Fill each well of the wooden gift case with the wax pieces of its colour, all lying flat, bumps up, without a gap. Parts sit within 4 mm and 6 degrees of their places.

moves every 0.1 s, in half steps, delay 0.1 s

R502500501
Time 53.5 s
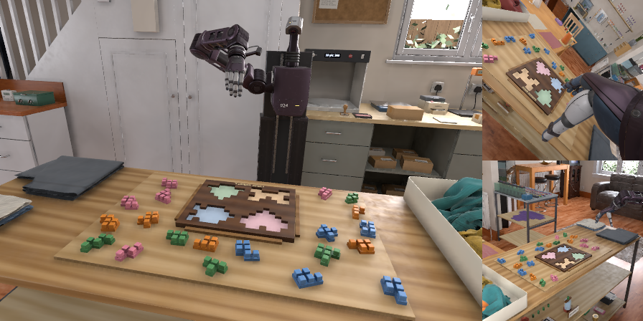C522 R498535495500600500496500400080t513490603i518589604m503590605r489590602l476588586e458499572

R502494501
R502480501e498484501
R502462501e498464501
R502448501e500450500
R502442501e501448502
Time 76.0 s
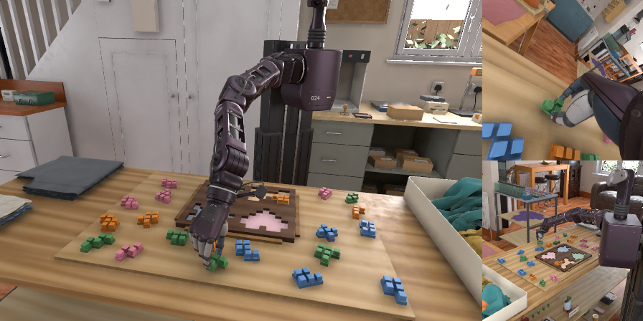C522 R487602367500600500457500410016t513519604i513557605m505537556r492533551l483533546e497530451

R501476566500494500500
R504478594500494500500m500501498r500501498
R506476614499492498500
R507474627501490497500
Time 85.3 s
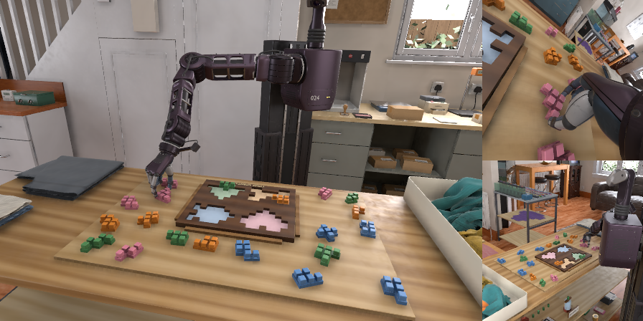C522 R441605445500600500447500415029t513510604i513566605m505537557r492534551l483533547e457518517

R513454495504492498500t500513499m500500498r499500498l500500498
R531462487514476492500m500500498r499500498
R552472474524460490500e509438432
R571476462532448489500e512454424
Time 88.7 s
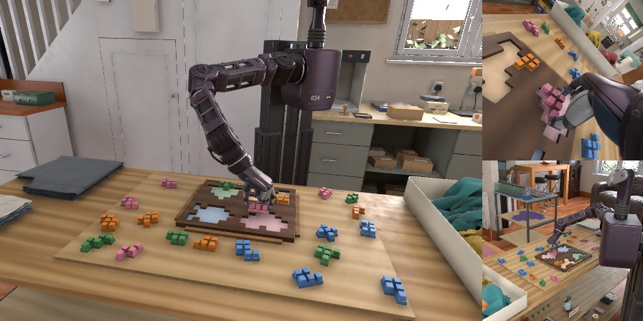C522 R514598416500600500598500481029t512510604i513566605m505538553r492535547l482535543e471525474

R503518501t502513498r500501499
R503516501
R503512501
R503510503
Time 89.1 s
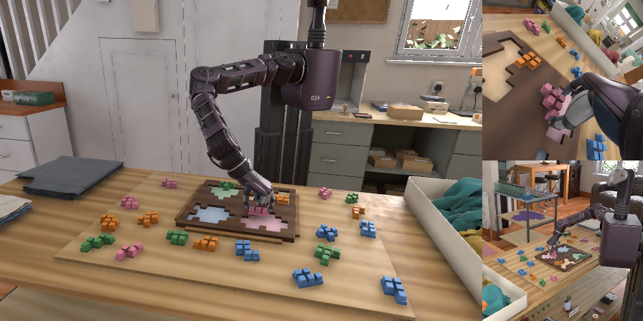C522 R514601416501600502598499481029t513510604i513566605m505538553r492536547l482535543e472527472

R501512502
R501512502
R501510502501502502500
hold
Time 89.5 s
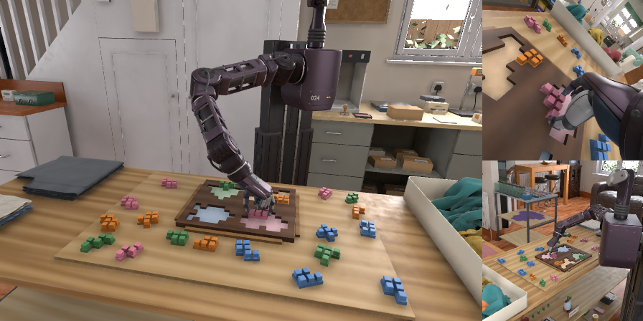C522 R514604416501600502598499481029t513510604i513566605m505538553r492536547l482535543e473528472

R502502504
hold
hold
R501500502
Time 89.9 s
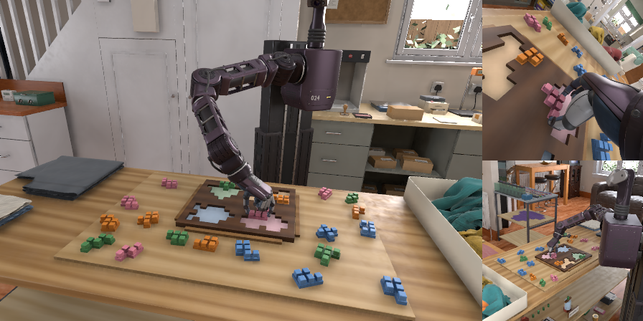C522 R514604416501600502598500480029t513510604i513566605m505538553r492536547l482535543e473528472

hold
Rt500507500i500494500
R501498502t499500500i500499500
Rt500498500i500502500
Rt500496500i500504500
R502494499t500490500i500510500m500499502r500500501l500500501
R502486499t500486500i500517499m500500505r500498505l501498502
R503474501t500489500i500512500m500500505r500499504l500498504
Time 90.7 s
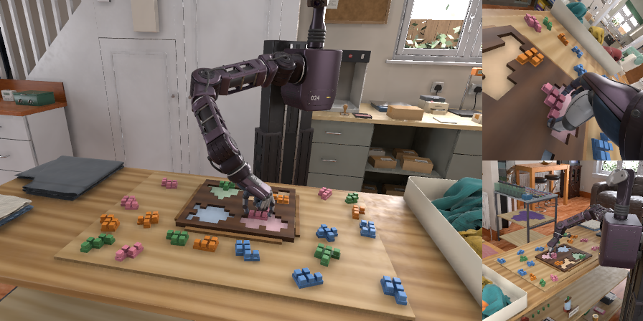C522 R514604417500600503598500480037t513505604i513572606m505537553r492536547l482535543e473528472

R501462502m500500505r500498506l500499503
R512462508499494498500t500499500m500500504l500500502
R529470518499484498500m500499504r500499504l500501503
R557480535500470500500r500500502
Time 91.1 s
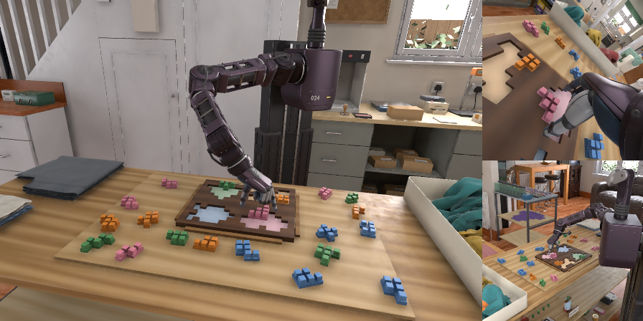C522 R514598417501600502598500481053t513494604i512584605m505537559r492534553l482533546e471525473

R580482547498458501500l500500501
R598480559498450501500r500500501l501499502
R607480566500444500500e523510471
R613484570500440500500l500500501e533514460
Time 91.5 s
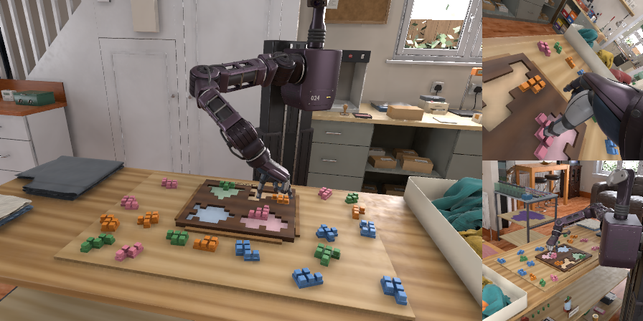C522 R528595425500600501600500506052t513495604i512584605m505536562r492534555l482534549e473526472

R618490573499436498500e545520451
R617502575499438498500e554528448
R616512573499438498500l500499500
R605520567500442500500
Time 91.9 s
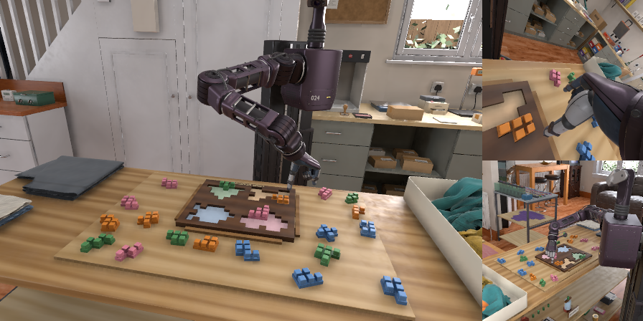C522 R549593439500600501589500546052t513495604i512584605m505536562r492534556l482533550e481529463

R595524558499450498500
R573524546499462498500
R553524534499472498500
R533518523500482500500
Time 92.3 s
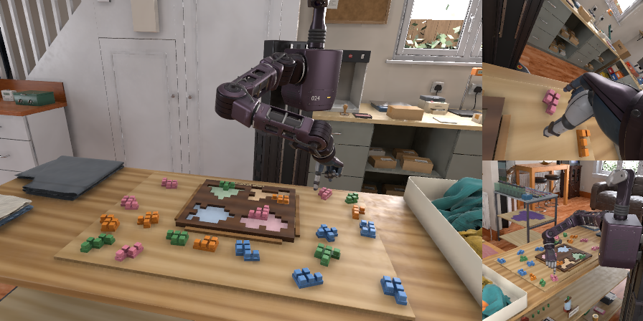C522 R568597450500600500569500573052t513495604i512584605m505536562r492534556l482532550e495537454

R515514511
hold
hold
R501500502
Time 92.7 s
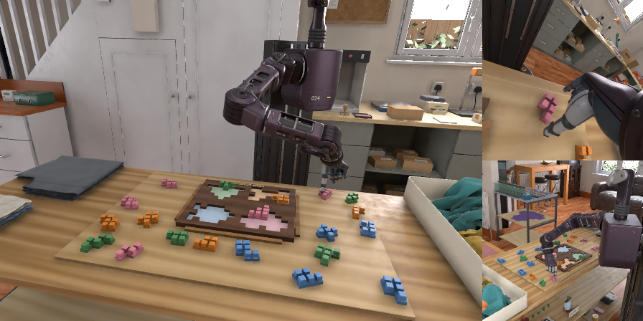C522 R572600453500600500563500578052t513495604i512584605m505536562r492534556l482532550e499539452

hold
hold
R501508502t500506500i500496500
R500518500t500513500i500490500
R500524500i500490500
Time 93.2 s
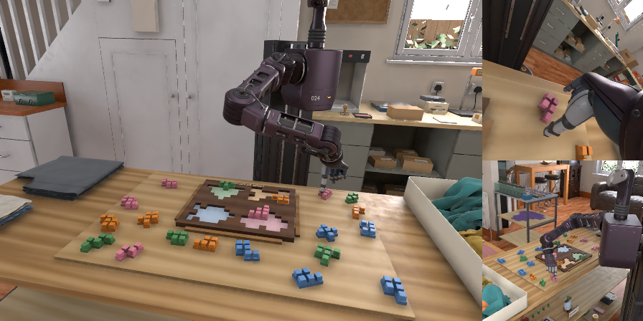C522 R572601453500600500563500578051t513496604i513583606m505536562r492534556l482532550e499540452

R500522500t500511500i500491499
R501516502t500505500i500490500
R503510501t500505500i500496500
R503506501
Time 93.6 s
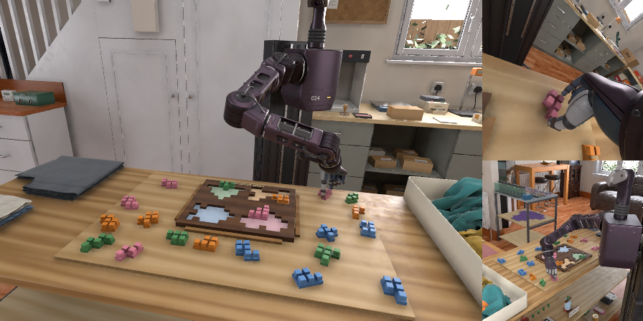C522 R571605452500600501563499578031t513510605i513570605m505536562r492534556l482532550e500542453

Ri500497500
Rt500507499i501491499m500500498r500500498l501501499
R501500502t501511499i501487499m500500497l501500498
Rr500500497
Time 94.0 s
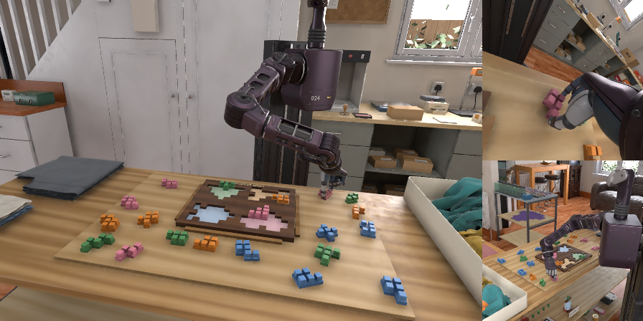C522 R572606452500600500563500578029t513511604i513568605m505536561r492534555l482533549e500542453

Rt501513498i501487498m500500497l501500498
Rm500500497r500500498l501500498
Rr500500498
Rm500500497r500500498l500500498
R501500502
Rm500500498r500500498l500500498
hold
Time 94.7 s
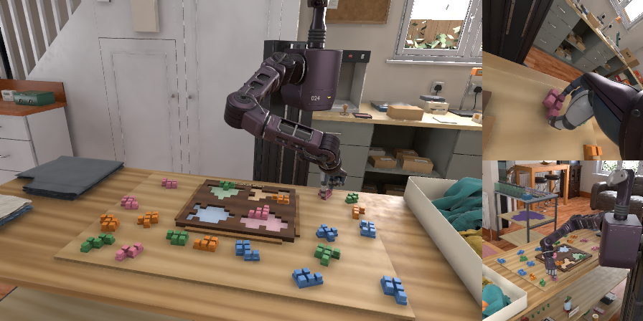C522 R571606452500600500563500578028t513511604i513568605m506536555r492533550l483533545e500542453

Rm500501498r500500498l500501499
R501496502
R501488502
R501474502e494480496
R501458502r499501499l500501499
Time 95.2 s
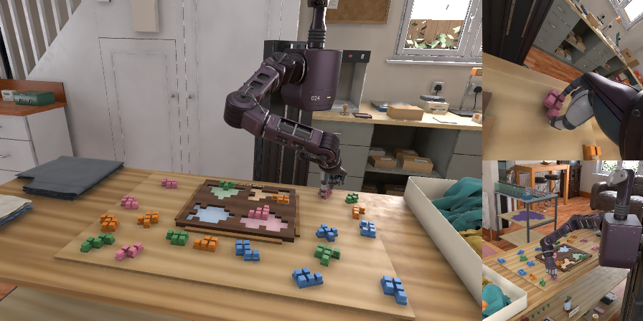C522 R571605452500600500563500578029t513511604i513568605m506537553r492533549l482534544e500542453

R495456498500510500500
R484466487500526500500
R469478476500550500500
R453480465500572500500t500513499r500501499
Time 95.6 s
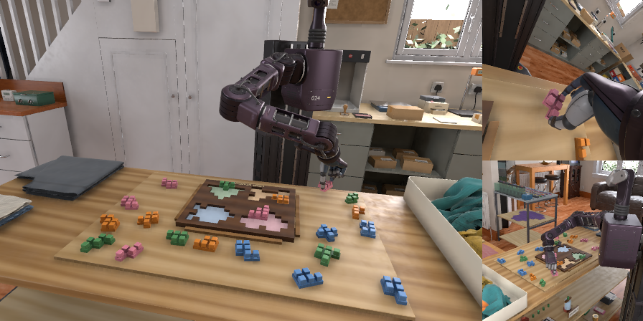C522 R569597451500600500571500571029t513511604i513568605m506537553r491534548l482535543e496537453

R441476457500590500500
R435474453500602500500
R434476449500606500500
R431478448500610500500
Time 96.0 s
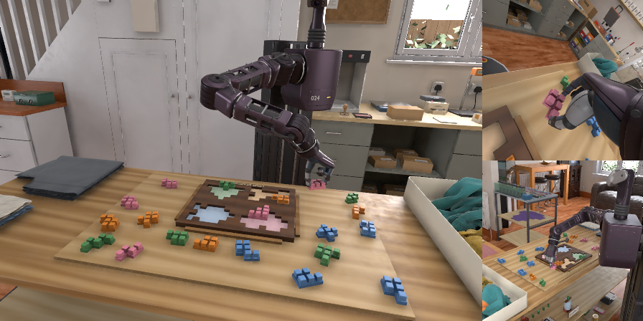C522 R558593442500600500598500518029t512511604i513567605m506537553r492535547l482535543e482531463

R431482448500610500500
R432486450500610500500
R433492447500610500500
R433498447500610500500
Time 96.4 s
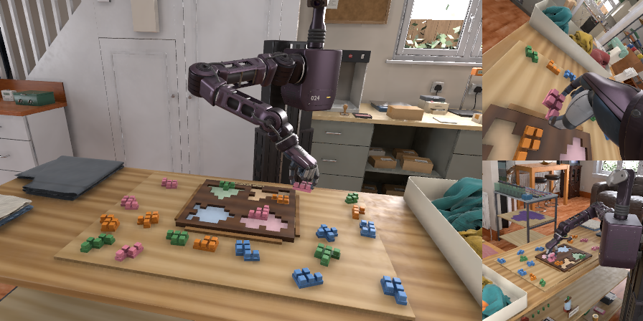C522 R544590432500600500585500447029t512511604i513567605m506537553r492535547l482535543e471524474

R433506447500610500500
R432514446500612500500
R438518450500604500500
R445522455501590502500
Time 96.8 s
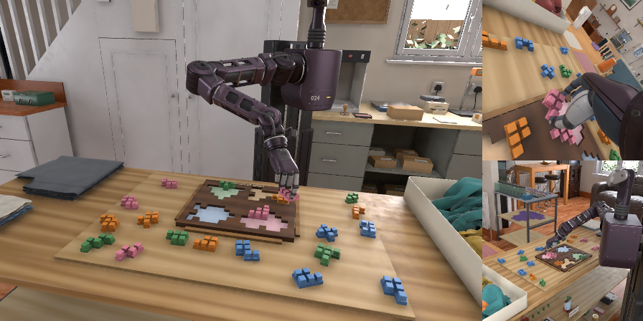C522 R531591422501600500529500404029t512511604i513567605m506537553r492535547l482535543e469523477

R458520465501570502500
R469520476501552502500e517512478
R481518486499532503500
R491522495499516503500
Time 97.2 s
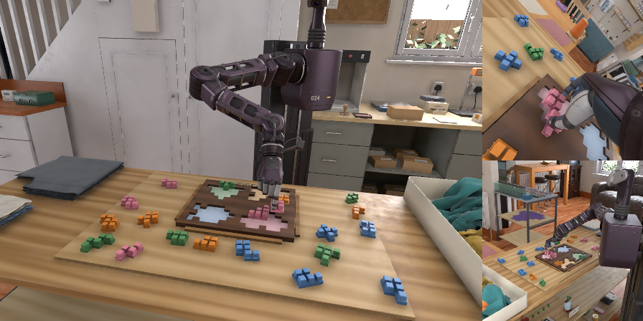C522 R523595415501600500485500401029t512511604i513567605m506537553r492535547l482535543e472526473

R500520500
R503514501
R503506501
hold
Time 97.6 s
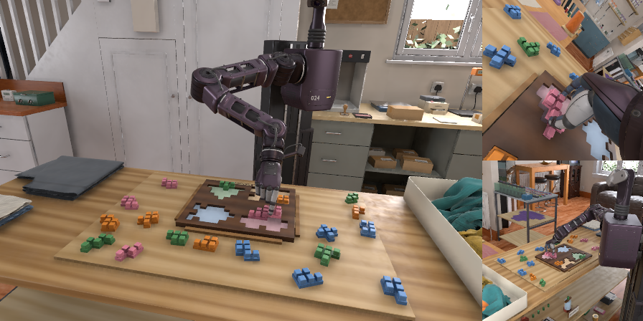C522 R522598415500600500481500402029t512511604i513567605m506537553r492535547l482535543e474527471

hold
Rt502513499r500501500
hold
R501500502
R500506500501502497500
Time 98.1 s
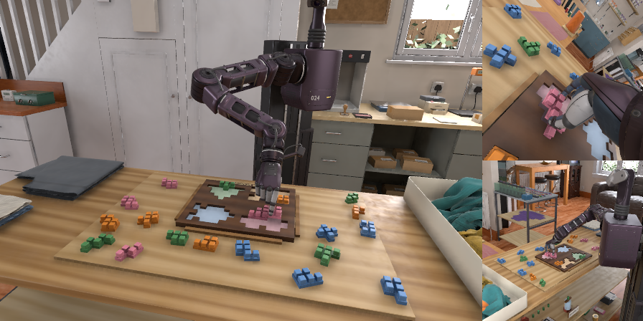C522 R522599415500600500481500402029t513511605i513567605m506537553r492535547l482535543e474528471

R500512500500502496500
R502514499
R503514501
R503512501
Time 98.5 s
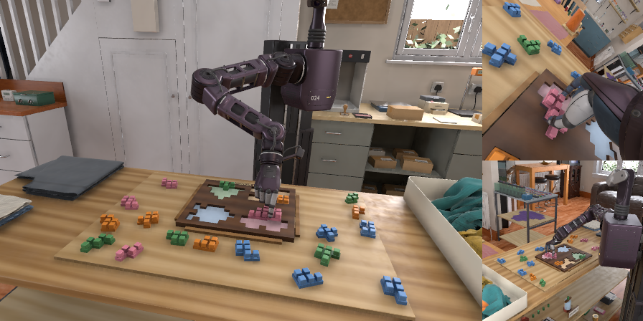C522 R522601414502600500480500402029t513511605i513567605m506537553r492536547l482535543e474528471

R501512502
R501510502
R501512502
R503508501
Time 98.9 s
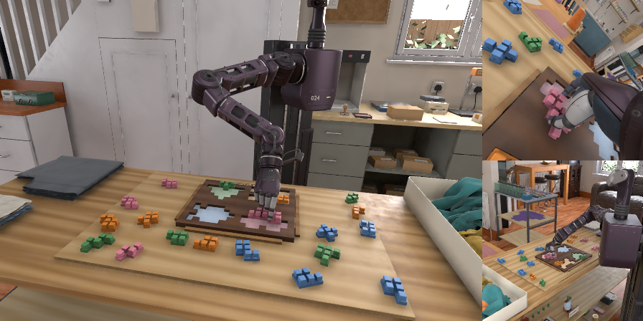C522 R522603415502600500481500402029t513511605i513567605m506537553r492536547l482535543e474529471

R503506501
Rt500513498
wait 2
R501500502t500506500i501494500
R501498502t500500501i500499500
Rt500498500i500502500
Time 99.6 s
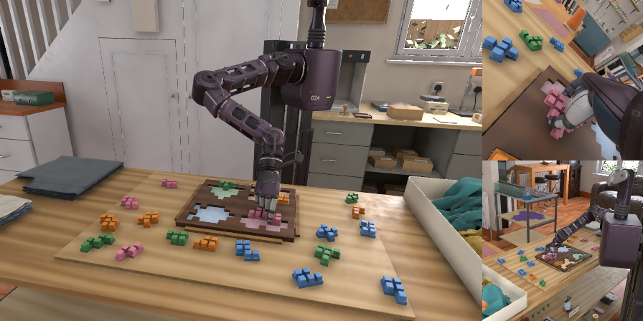C522 R522604415502600500480500402029t513511604i512568605m506537553r492536547l482535543e475530470

R503498501t500496500i500504500
R503490501t500490499i500510500m500499502r500500501l500500501
R503482501t500485500i500515500m500500505r500499504l500499503
R501468502t500488500i500511500m500499507r500499503
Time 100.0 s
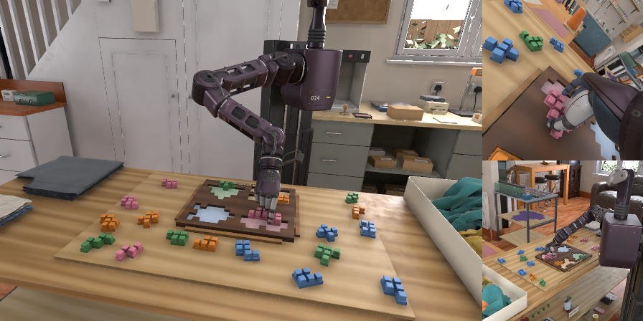C522 R522603415502600500480500402039t513504605i512575605m506537554r492536548l482535544e474530470

R497462503500502500500r500499505l500499505
R482468514499510498500t500499500m500500504r500499504
R461480527498520496500m500500503r500499504
R434486544498530494500r500500502l501499502
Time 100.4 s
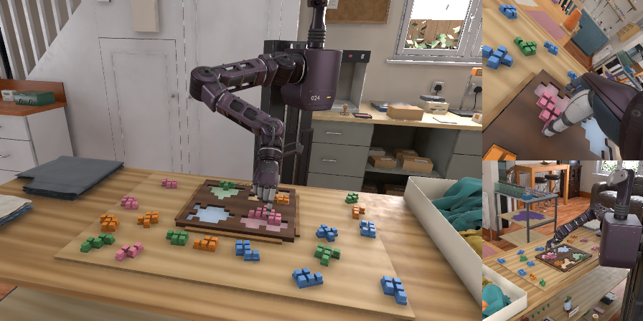C522 R520597416502600499477500403053t513494605i512584605m506536561r492534553l482533549e472527472

R413486557500538494500r500500502l501500501
R398484568497546493500r500500501
R388484574496552491500
R385486577494554492500
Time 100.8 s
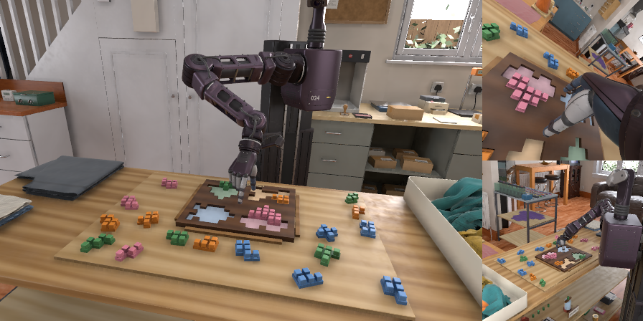C522 R503594427507600496452500412053t513495605i512584605m506536562r492534555l482533550e465518483

R386490575495552493500e476442579
R385494577495552493500
R384498576493554494500
R386504575491554495500
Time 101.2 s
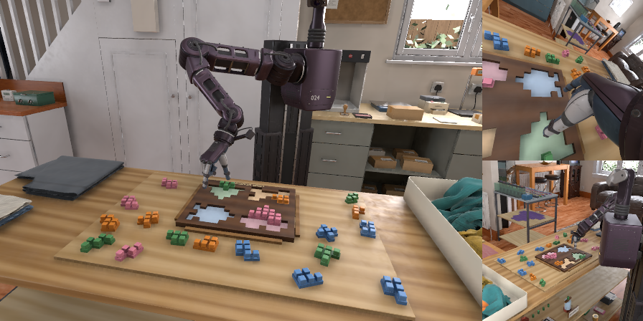C522 R480593441510599489424501435053t513495605i512584605m506536562r492534555l482533550e460506498

R388508574492552497500
R386514575492552497500
R390518573492552497500
R403522564493546499500
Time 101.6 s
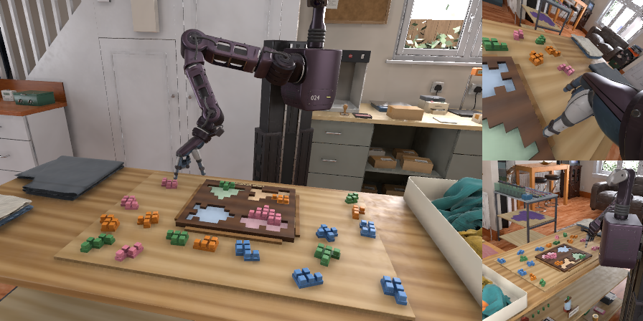C522 R458595456508598480406500465053t513495605i512584605m506536562r492534555l482533550e459500510

R419522555494540500500
R442520539496528500500
R461516527496520502500
R480512515498510501500
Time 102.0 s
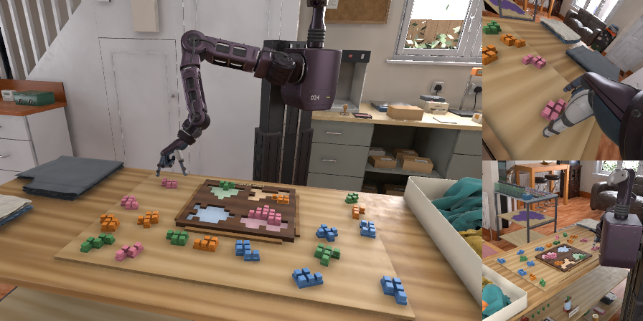C522 R443599465504597475401501488053t513495605i512584605m506536562r492534555l482533550e459500515

R493508505
R502504499
hold
R504500498
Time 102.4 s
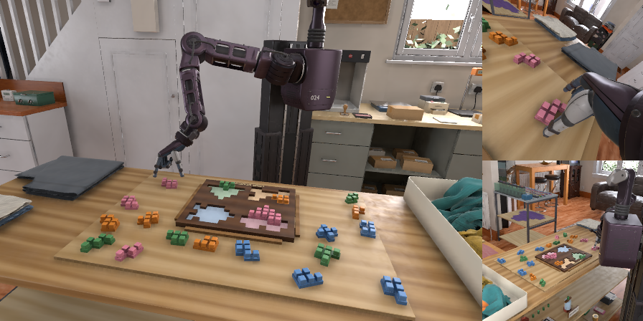C522 R441601466503596474400500491053t513495605i512584605m506536562r492534555l482533550e459502515

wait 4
R506498498
hold
hold
hold
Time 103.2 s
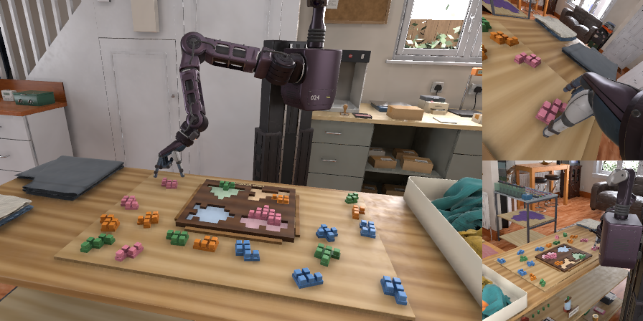C522 R441601466503596474400500491053t513495605i512584605m506536562r492534555l482533550e459502515

R504508498t500505500i500494500
R505518496500498500500t500511500i500488500
R505524496i500489500
R503522497t500509499i500490499
R502516499t500509500i500496500
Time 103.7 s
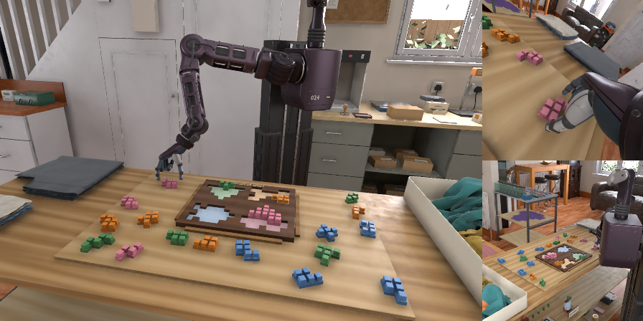C522 R441603466503596474400500490038t513504605i512573606m506536562r492534555l482533550e458504513

R502510499t500508500i500495500
Rt500503500i500495500
Rt500500499i501496500
Rt500505499i501492499m500500498r500500498l500500499
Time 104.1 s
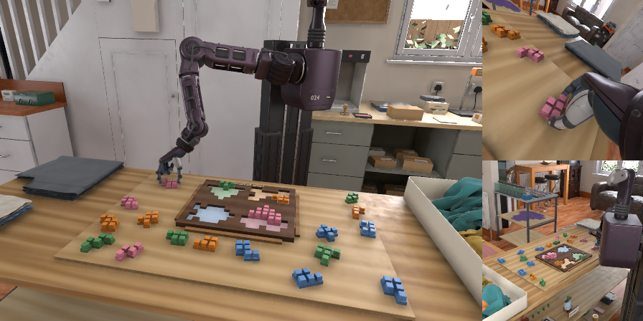C522 R441606466503596474400500490030t513510605i512568605m506536562r492534555l482533550e458506512

Rt500511499i501488499m500500497l500500498
R504500500r500500497
R504496500t501514499i501487499m500500497l500500498
R502488499m500500497r500500498l500500498
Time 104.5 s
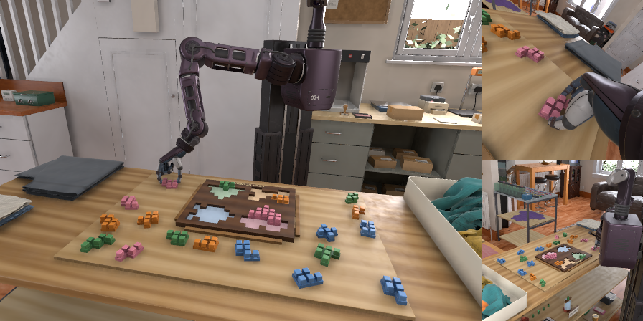C522 R442606466503596474400500490029t513510604i513567605m506536559r492534553l482533548e458506512

R502474499r500500498
R502458499i501487498m500500497r500500498l501500498
R507456491501498497500
R513466473501496493500m500500497r500500498l500501498
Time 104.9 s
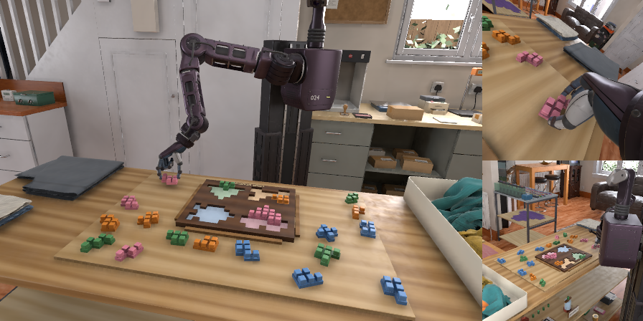C522 R442600466503597474400500490029t513510604i513567606m506536556r492533551l482533546e459503514

R522478448501490487500
R529482428502484480500
R535480412504474477500t500512499m500501499r500501498l500501498
R541478405505464476500
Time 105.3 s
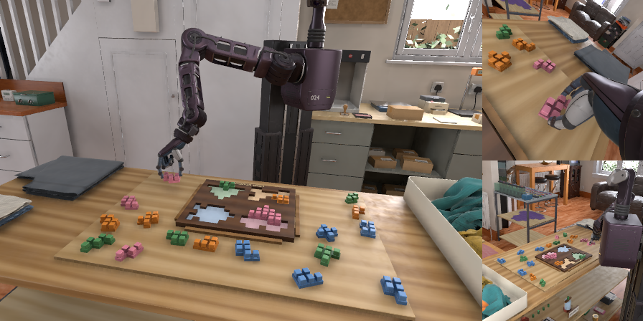C522 R446596455515596476402511483029t513510605i513567605m506536554r492533549l482534544e460499512

R546476401505454476500
R551476403508448477500t501514498r499501499e515492436
R555478406508440482500e513504441
R559480413507434486500e507520454
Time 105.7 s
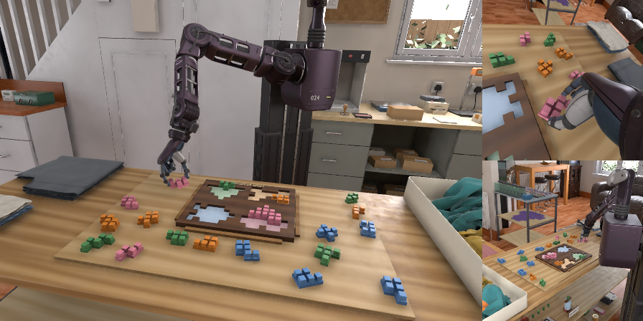C522 R455592437535593489415527455029t513510605i513566605m506537553r492535547l482535543e462496501

R566482419504426490500t501512499r500501500e500542463
R573484425504420494500
R579488433501414497500
R583492440498410501500
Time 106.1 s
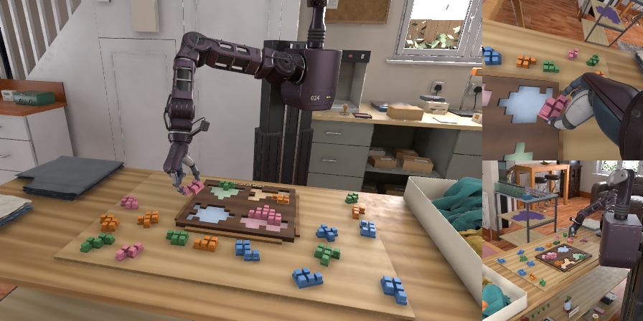C522 R468588422540591512447534422029t513510604i513566605m506537553r491536547l482535543e463502493

R589496448493404503500t500514498
R594500455488398503500
R598506464483394501500
R602510469479390496500t501512499
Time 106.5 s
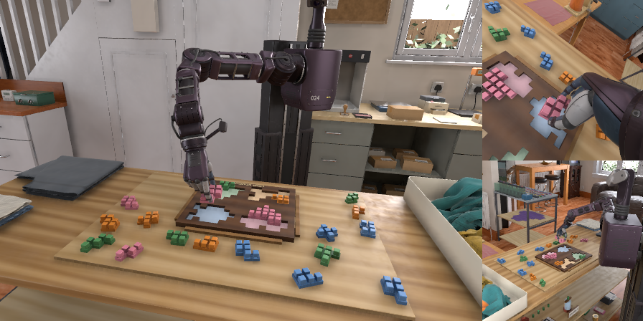C522 R484588413526592529505529404029t513510604i513567605m506537553r492536547l482535543e464514485

R604514475477386492500
R608518478475380486500
R600522485478386483500
R586522489484398481500
